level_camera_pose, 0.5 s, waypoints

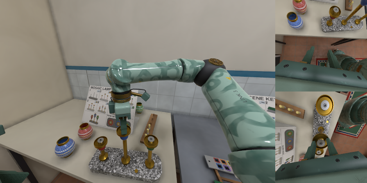R -55 257 293, 0 100 0, 21 0 -98, 35. L -289 300 139, 23 86 45, 89 0 -45, 45. Base. Head -36 20. Camera 481, 0 34 94, 100 0 0
R486564323500600500521500402035 L428575285523586545589500455045 B500500500 E500500

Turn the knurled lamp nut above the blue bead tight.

R486564323500600500598500481035 B500500501
